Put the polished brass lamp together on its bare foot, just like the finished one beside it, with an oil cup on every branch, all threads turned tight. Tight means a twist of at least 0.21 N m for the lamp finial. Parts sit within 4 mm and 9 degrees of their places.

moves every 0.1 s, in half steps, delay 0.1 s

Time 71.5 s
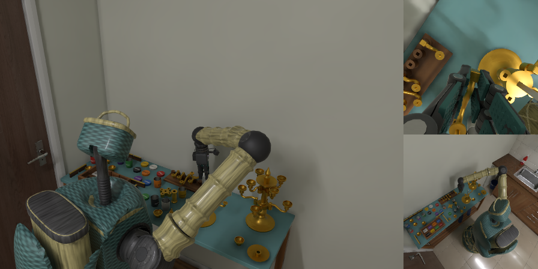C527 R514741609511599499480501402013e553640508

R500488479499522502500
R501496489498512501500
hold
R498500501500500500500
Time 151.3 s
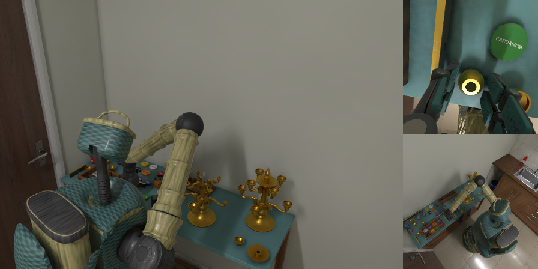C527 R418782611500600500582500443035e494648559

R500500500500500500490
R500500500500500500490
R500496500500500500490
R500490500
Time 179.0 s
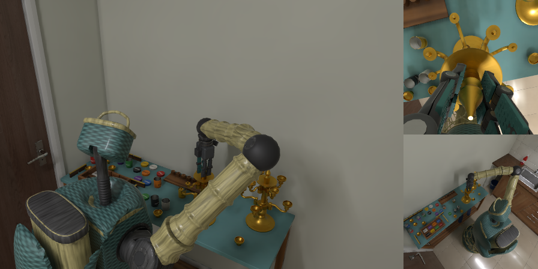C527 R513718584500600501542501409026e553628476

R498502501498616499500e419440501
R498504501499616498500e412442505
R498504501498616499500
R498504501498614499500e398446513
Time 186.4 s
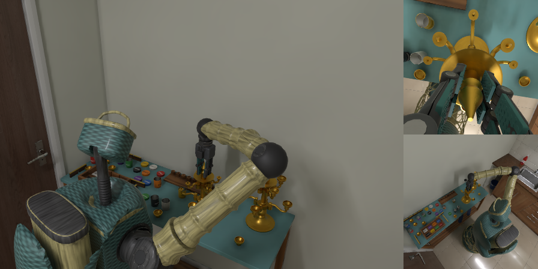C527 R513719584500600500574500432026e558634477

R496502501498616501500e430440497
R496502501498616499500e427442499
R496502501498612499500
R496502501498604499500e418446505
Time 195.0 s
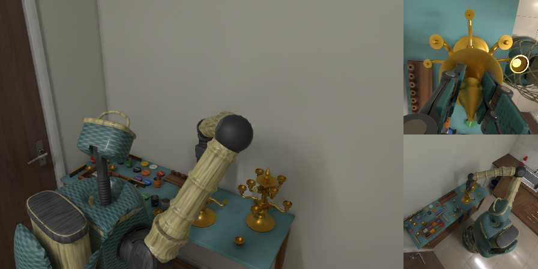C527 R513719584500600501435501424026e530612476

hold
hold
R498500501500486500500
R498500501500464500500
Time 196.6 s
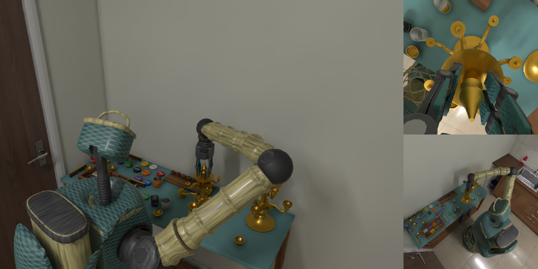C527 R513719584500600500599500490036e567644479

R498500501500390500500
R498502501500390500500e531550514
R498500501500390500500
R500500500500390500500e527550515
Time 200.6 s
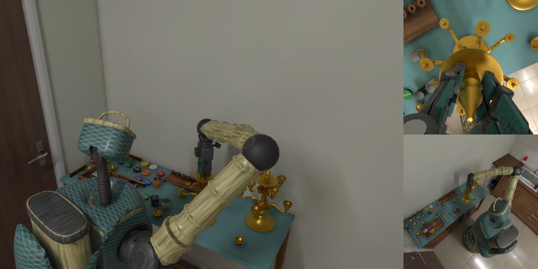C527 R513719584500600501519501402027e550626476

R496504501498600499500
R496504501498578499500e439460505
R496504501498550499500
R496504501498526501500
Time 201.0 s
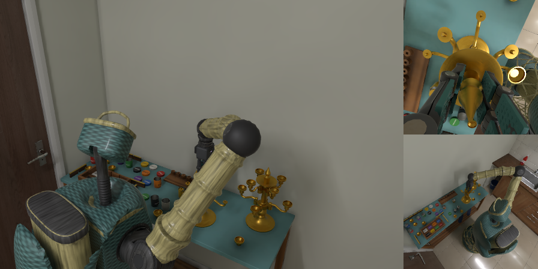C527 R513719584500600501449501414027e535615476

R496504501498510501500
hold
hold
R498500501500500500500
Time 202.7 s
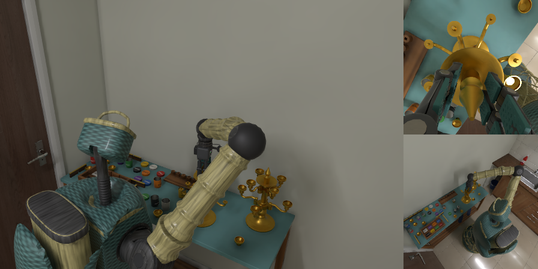C527 R513719584500600500484500401037e540619476

R500500500500384500500e576564505
R498500501500384500500
R498500501500384500500e559562510
R498500501501384502500
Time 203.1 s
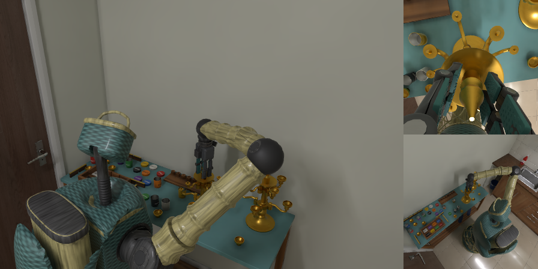C527 R513719584500600500565500424037e556632477

R500502500501386502500e551560512
R500500500500386500500e548558513
R498500501500386500500
R498502501500388500500e536552515
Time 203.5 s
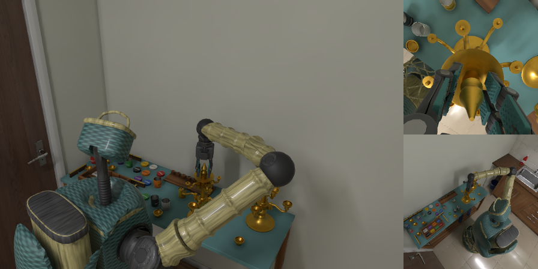C527 R513719584500600500600500499037e568645479

R498500501500388500500
R500500500500390500500e529550514
R500500500500390500500
R500502500500390500500e527550515
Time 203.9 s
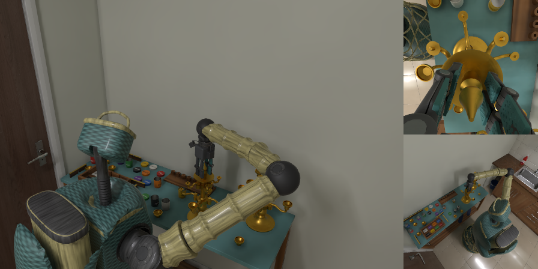C527 R513719584500600500568500573037e574655482

R498500501500390500500
R498502501500390500500e522546517
R498500501500390500500
R500500500500392500500e519546515
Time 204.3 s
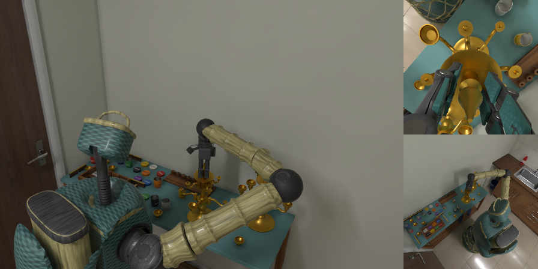C527 R513719584500600500493500600037e580665485

R500500500500392500500
R500502500500400500500e515540514
R498500501500412500500
R498500501500438500500
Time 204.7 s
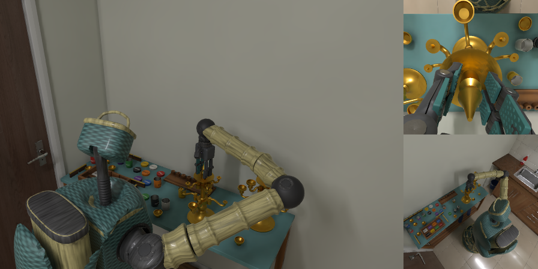C527 R513719584500600500426500567037e583674488

R500500500500464500463e504516507
R500500500500484500500
hold
hold
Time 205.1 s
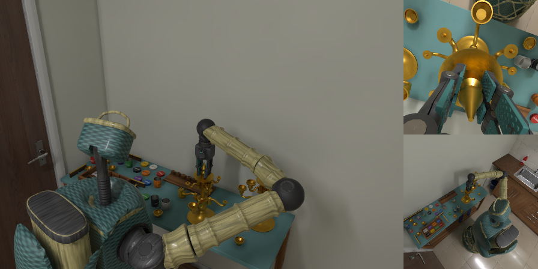C527 R513720584500600500412500547026e584678490

hold
R498500501500518500500
R498500501500542500500
R496500501500570500500e491476492
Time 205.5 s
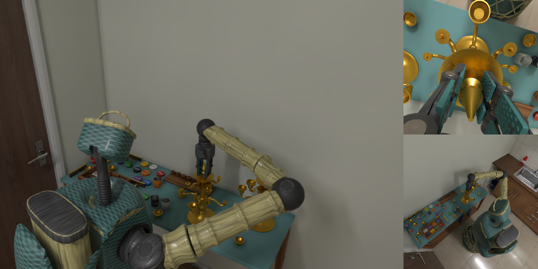C527 R513720584500600500417500555026e584677489

R496500501500594500500
R498500501500608500500e486462487
R498500501500610500500
R498500501500610500500e482458487
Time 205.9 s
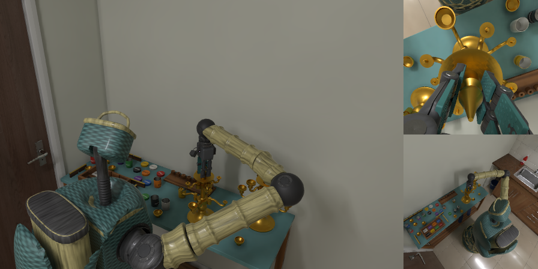C527 R513720584500600500472500596026e582670487

R496500501500610500500
R496500501500610500500e480458487
R496500501498610501500
R498500501498610501500e476456488
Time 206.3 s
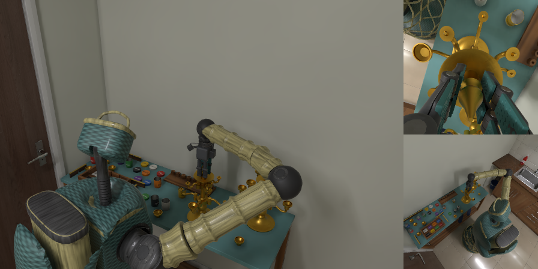C527 R513720584500600500551500586026e577661484

R498500501498608501500
R498500501498610501500e472454489
R496500501498612501500
R496500501498610501500e466452489
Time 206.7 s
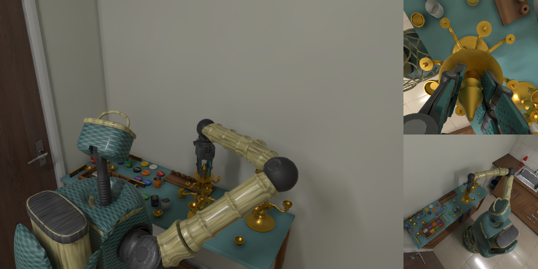C527 R513720584500600500598500522026e572650481

R496500501498612501500e462452490
R496500501498614501500e455446490
R496502501498616501500e452442491
R496502501498616499500e448442492
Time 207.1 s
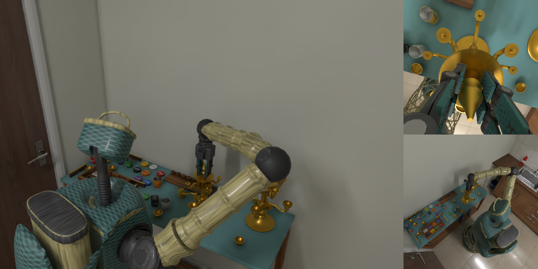C527 R513720584500600500581501442026e563639478

R496502501498614499500
R496502501498610499500e437442498
R496502501498590499500
R498502501498570499500e455462503
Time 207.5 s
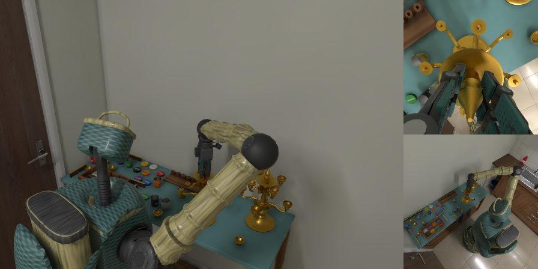C527 R513719584499600501513501401026e551627476

R498502501498560499500
R496502501498556499500e459470504
R496502501498554499500
R498502501498554499500
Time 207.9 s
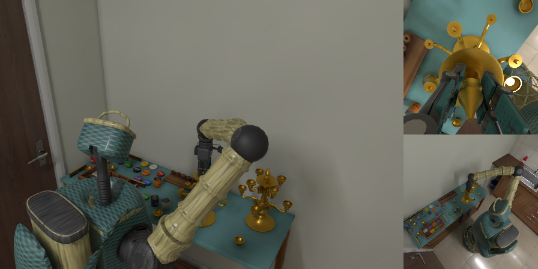C527 R513719584500600501470501405026e542620476

R498502501498556499500e454472507
R498502501498554499500
R498502501498536501500
hold
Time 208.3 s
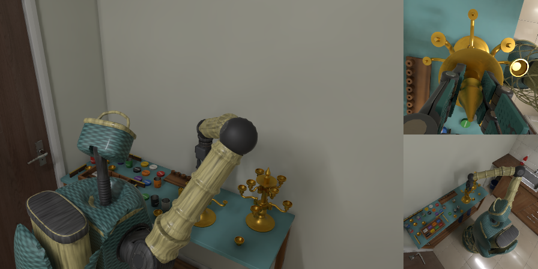C527 R513719584500600501438501422026e533614476

hold
R500500500500500500500
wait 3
R500500500500500500511
hold
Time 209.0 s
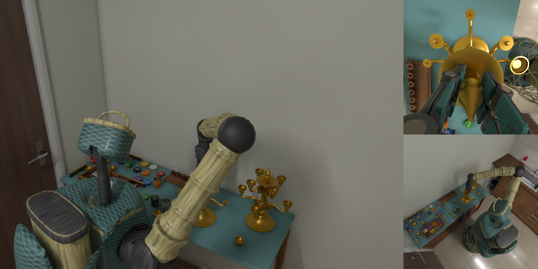C527 R513719584500600501436500423026e532613476

hold
hold
R498498501
R498488501500502500500
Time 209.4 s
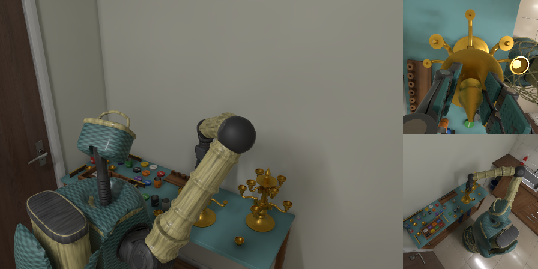C527 R513719584500600501436500423037e532613476

R498470501
R498440501e492492481
R498414501e490492474
R492408502498498501500e487490477
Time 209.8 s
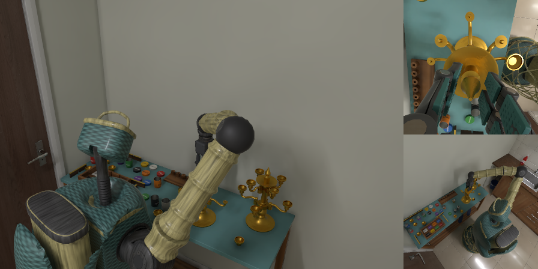C527 R513710584500600501435501424037e531612474

R482420503498496501500e483490486
R459454508500490500500e482490503
R434488511499482498518e482492518
R411516516499474498500e482496537
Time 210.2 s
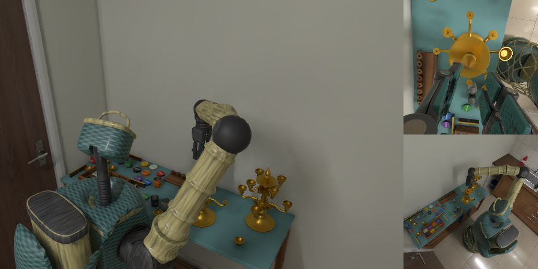C527 R507696585500600501440500420037e527610470

R395536518500466500500
R390552517499464502500
R392562515499462502500e484506565
R398572515501462502500e487512570
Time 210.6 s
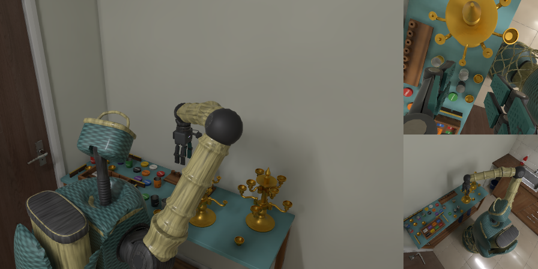C527 R485705589501600500461500408055e522609480

R406580515501464502500e486514575
R410588512501464502500e484518582
R414594513501464502500e483522584
R418598512501464502500e478526588
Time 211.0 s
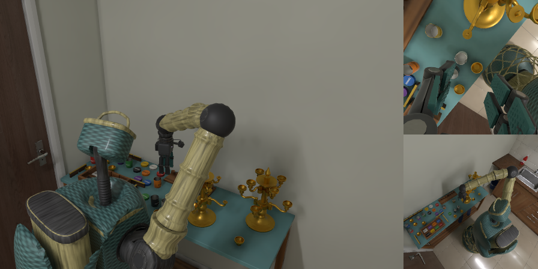C527 R465722592501600500487500401055e518612496

R420596511501466502500e474528589
R420596511501466502500e468532591
R420596511501464502500e464536592
R420596511501464502500e458540591
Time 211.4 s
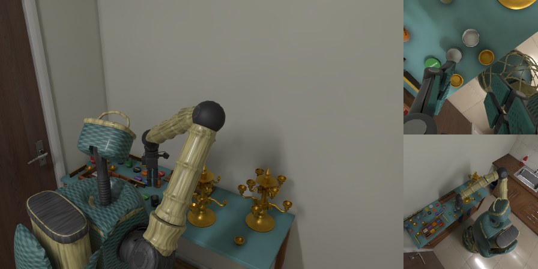C527 R448743595501600499513499401055e512617516

R422594512501466504500e455542588
R430584510503470503500e456540577
R444570508502476501500e462534563
R462548505501482502500
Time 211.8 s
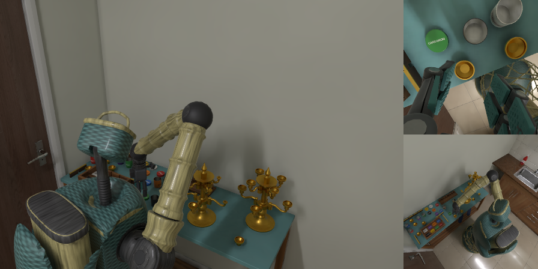C527 R433761597500600500536500407055e502626535

R476530503501488502500
R490514501
hold
hold
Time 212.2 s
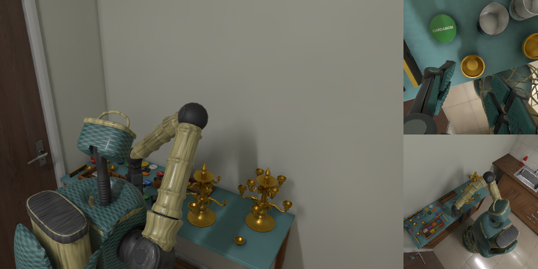C527 R428767598500600500542500409055e498630541

R500500500
hold
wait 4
R505514503
R511530503
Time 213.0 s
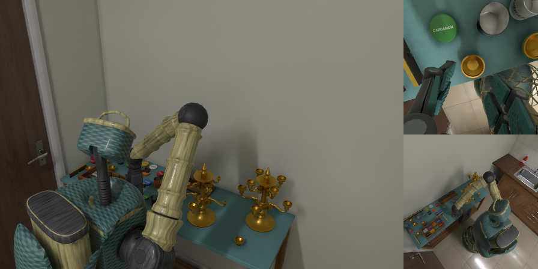C527 R428767598500600500542500409055e498630541

R512548505e492520523
R510560505e486524531
R507560502e482524530
R502550499e480520525
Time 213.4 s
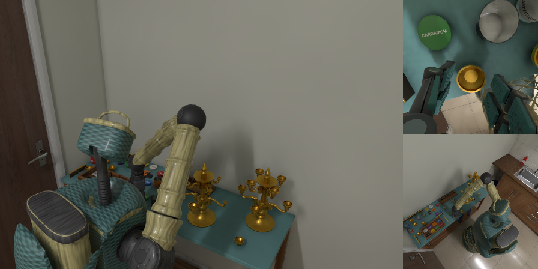C527 R431778599500600500542500409055e496634546

R500532500e486512515
R500516500e490506509
R500506500e497502503
R500502500500500500460e498500501
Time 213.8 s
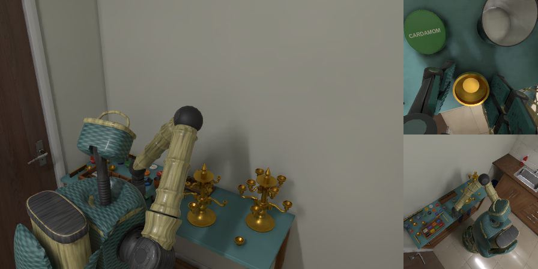C527 R431785599500600500542500409055e493637550

R500500500500500500460e498500501
R500500500500500500460
R500500500500500500490
R500498500500500500490
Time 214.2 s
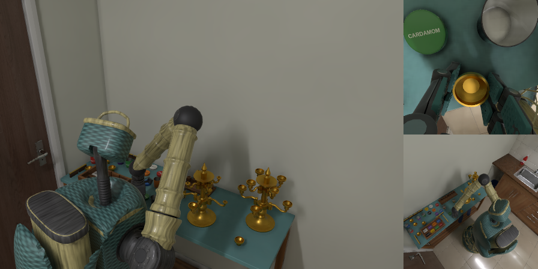C527 R431785599500600500542500409041e493637550

R500494500500500500490
R500490500
R500480500
R500472500e513490486
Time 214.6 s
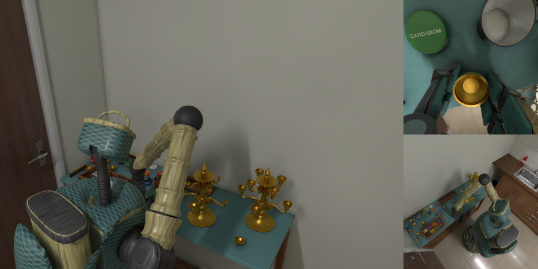C527 R431784599500600500542500409041e493637550

R499456498e519484478
R500442500e525478470
R509420502e536472458
R521408502e546470449
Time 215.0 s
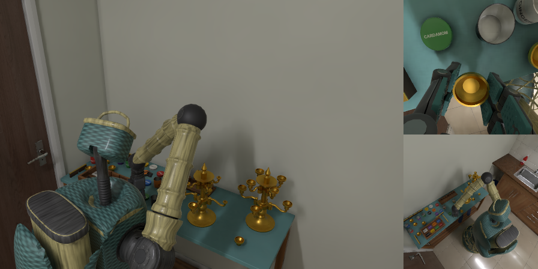C527 R431773599500600500542500409041e497633545

R549412504499502498500e560472443
R576428505e571482442
R598438507499504498500e576488440
R606444506499504496500e574492441
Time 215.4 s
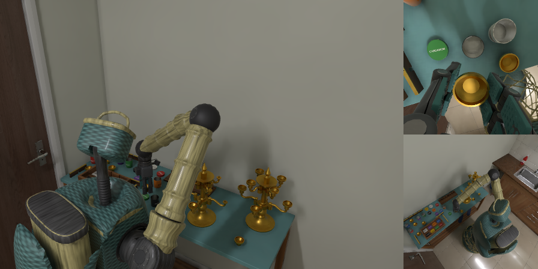C527 R441757600500600500541500409041e509627533

R610448507
R613454509499504496500
R615460508497504497500e563502446
R613470509499504496500e561510453
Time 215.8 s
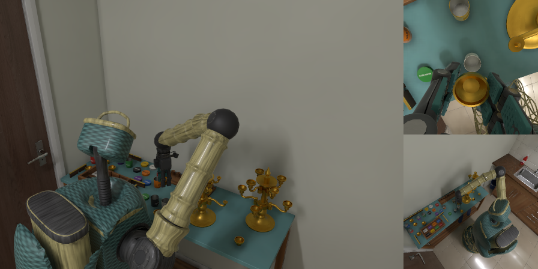C527 R467744601502600500538499408041e525626519

R602484508499504496500e549510463
R587492506e537510470
R560498505e524508483
R537502504e512506492
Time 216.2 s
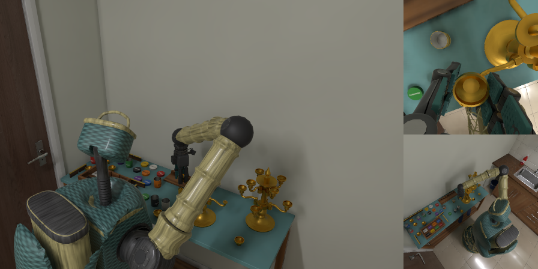C527 R488741602503600499537498407041e536628511

R515502502e504502499
R504500501499500498500
R500500500
hold
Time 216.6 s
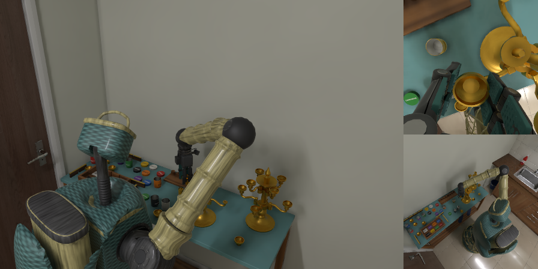C527 R491741602504600498537497407041e538629509

R498500499
R490502488
R481504476
R475512472e496494495
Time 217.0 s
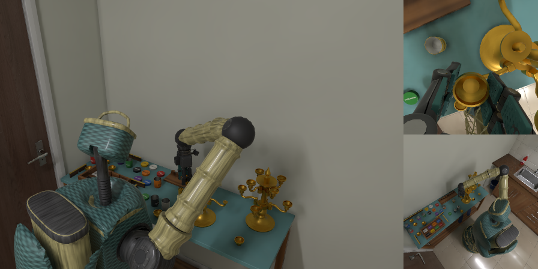C527 R489742601504600498537497407041e538628509

R478520473
R487526483
R496528493
R499526498498500501500
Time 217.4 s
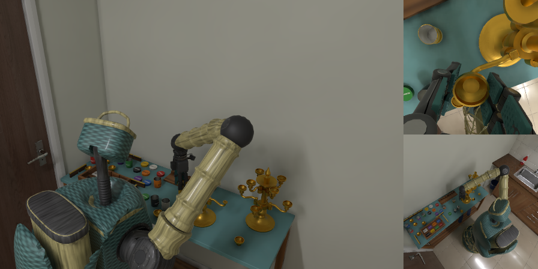C527 R486746596504600498537497407041e536627509

R502520499
R502510499
hold
hold
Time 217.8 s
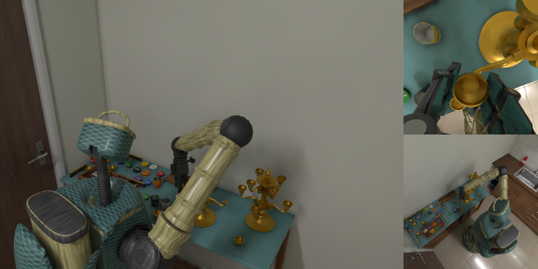C527 R486750596504600498537497407041e536628511

hold
R500500500
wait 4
R500500500
hold
hold
R500500500500500500513
hold
hold
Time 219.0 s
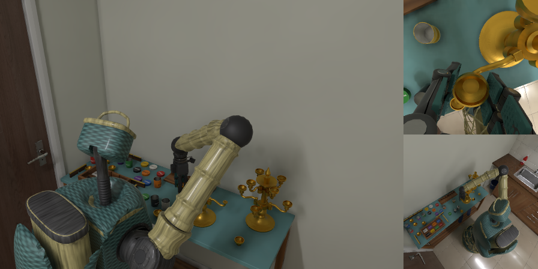C527 R486750596504600498537496407044e536628511

hold
R500496500
R500486500
R500472500
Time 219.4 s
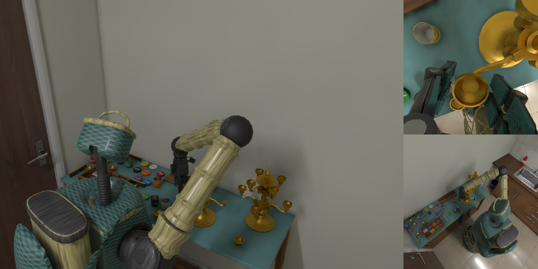C527 R486750596504600498537496407054e536628511

R496452499
R491440498e500486471
R486452494500498500500
R476478490501494502500
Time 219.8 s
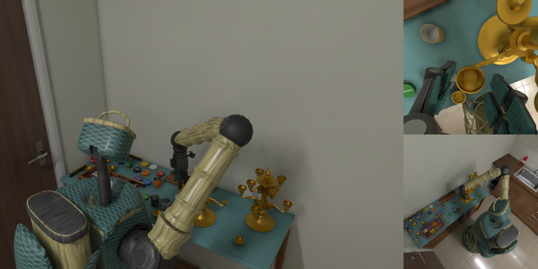C527 R485740596504600498537497407054e536625506

R460508483501490502500
R442532473501486502500e487498518
R430556466501480502500e483506534
R427572465501478504500e480510545
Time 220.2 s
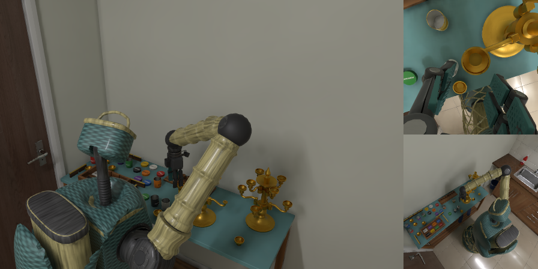C527 R477741592503600499543497410054e534624507

R430582466501478504500e475514555
R435582469501478504500e474516560
R444572473501480504500e474518553
R456558479501486504500e477516544
